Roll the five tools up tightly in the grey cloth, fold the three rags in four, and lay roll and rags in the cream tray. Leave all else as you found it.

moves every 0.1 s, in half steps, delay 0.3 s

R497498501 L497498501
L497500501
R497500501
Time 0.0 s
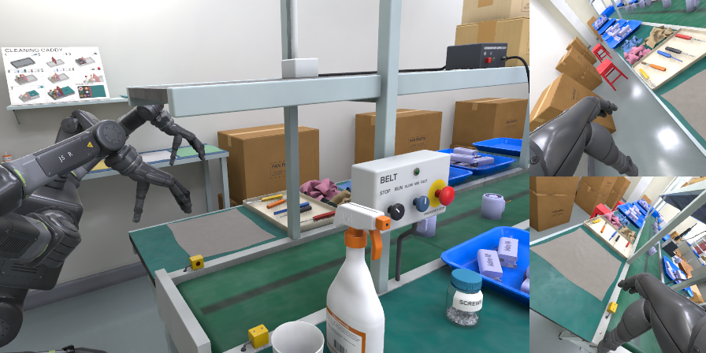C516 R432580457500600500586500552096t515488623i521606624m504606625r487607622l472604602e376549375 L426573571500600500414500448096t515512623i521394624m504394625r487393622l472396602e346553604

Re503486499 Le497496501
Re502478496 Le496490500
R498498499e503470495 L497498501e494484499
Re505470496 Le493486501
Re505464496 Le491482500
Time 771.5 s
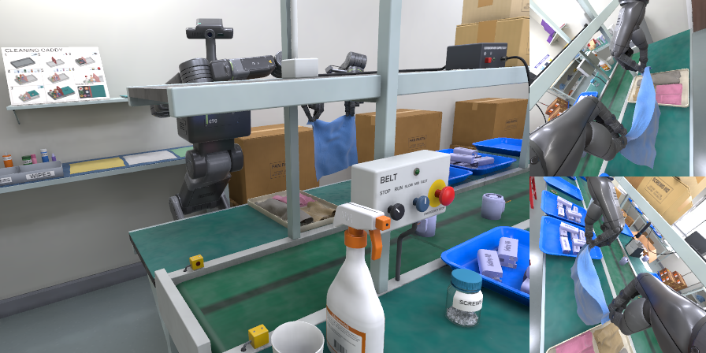C516 R542542577505600499597495476000t515535623i523545624m506542623r490543556l478541551e445501546 L578542599498600495527505596000t515469624i522458623m504458623r490457556l478458551e571523693

hold
hold
hold
hold
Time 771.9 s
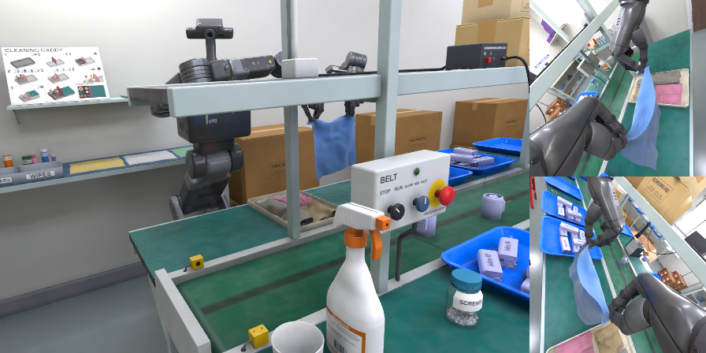C516 R542542577505600499597495476000t515535623i523545624m506542623r490543556l478541551e445501546 L578542599498600495527505596000t515469624i522458623m504458623r490457556l478458551e571523693

hold
hold
hold
hold
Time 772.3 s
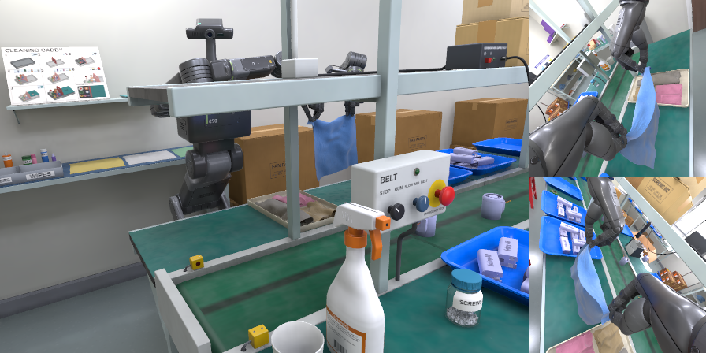C516 R542542577505600499597495476000t515535623i523545624m506542623r490543556l478541551e445501546 L578542599498600495527505596000t515469624i522458623m504458623r490457556l478458551e571523693

hold
hold
hold
hold
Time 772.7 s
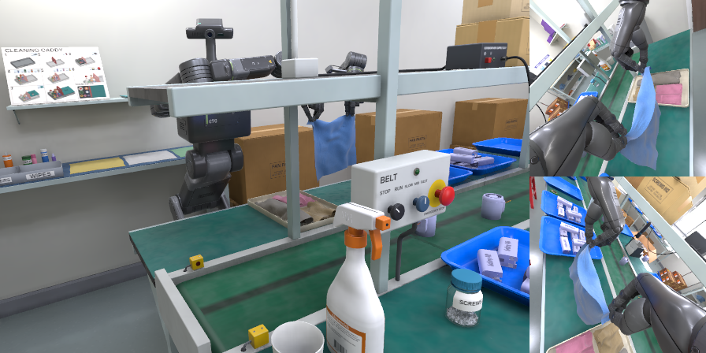C516 R542542577505600499597495476000t515535623i523545624m506542623r490543556l478541551e445501546 L578542599498600495527505596000t515469624i522458623m504458623r490457556l478458551e571523693

hold
R485496495 L484498496
R471498490 L471498490
R454498481 L454498481
R440498476 L441496474
R435498474 L435498474500502500500
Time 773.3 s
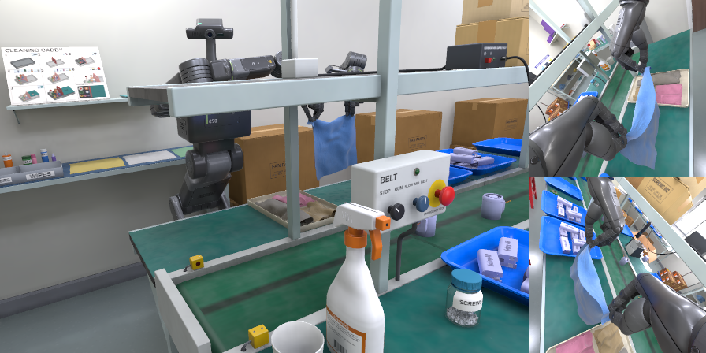C516 R541542576505600499597495476000t515535623i523545624m506542623r490543556l478541551e442501545 L577542598498600495527505596000t515469624i522458623m504458623r490457556l478458551e571523693

R435498474 L435498474
R437498474 L436498476
R437498474e443500475 L437498474
R437500474e440498481 L435498474
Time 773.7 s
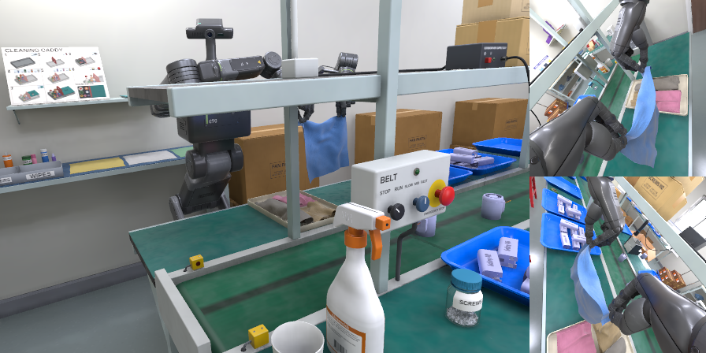C516 R529542571505600499597494476000t515535623i523545624m506542623r490543556l478541551e432502538 L566542593499600495527505596000t515469624i522458623m504458623r490457556l478458551e572523689

R435498474 L433498473
R435498474 L435500474
R437498474 L437498474e506494462
R437500474 L437498474e505492460
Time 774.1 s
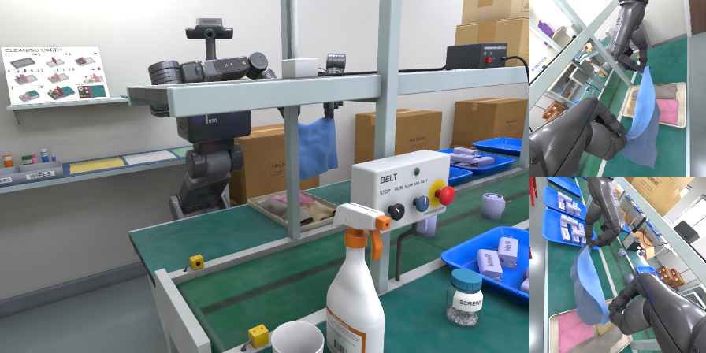C516 R517543565505600499597494476000t515535623i523545624m506542623r490543556l478541551e419503534 L553542587499600495527505596000t515469624i522457623m504458623r490457556l478458551e574523683

R437500474 L437498474e504490457
R435498474 L435498474
R437500474 L435498474
R437498474 L435498474
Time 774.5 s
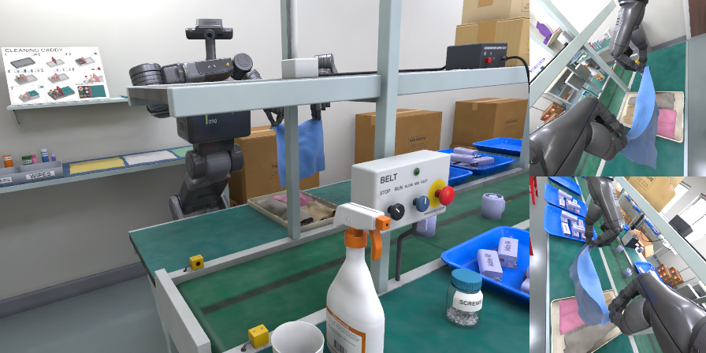C516 R505543560505600499597494476000t515535623i523545624m506542623r490543556l478541551e406504531 L541543582498600495527505596000t515469624i522457623m504458623r490457556l478458551e575521674

R438498473 L437498474
R435498474e426504505 L437498474
R435498474e428508508 L435498474
R437498474e427508510 L435498474
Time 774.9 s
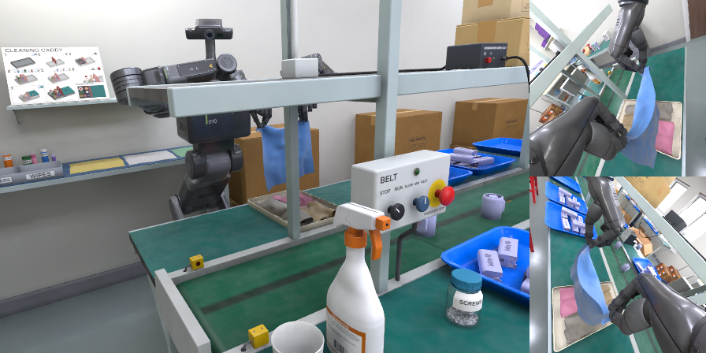C516 R493543554505600499597494476000t515535623i523545624m506542623r490543556l478541551e392507530 L529543576498600495527505596000t515469624i522457623m504458623r490457556l478458551e575520663

R437500474e431518512 L437500474
R437498474e429516516 L437498474
R437498474 L437498474
R437498474 L437498474
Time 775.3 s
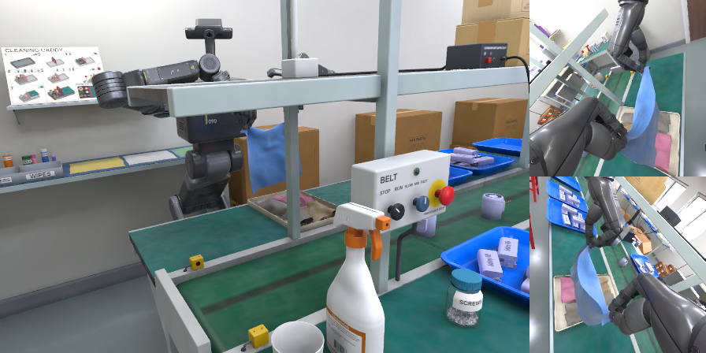C516 R480543549505600499597494476000t515535623i523545624m506542623r490543556l478541551e378509532 L516543571498600495527505596000t515469624i522457623m504458623r490457556l478458551e574518651

R438500475 L438500477
R438500475 L438498475e473482439
R438498475 L438498475
R437498474 L437498474
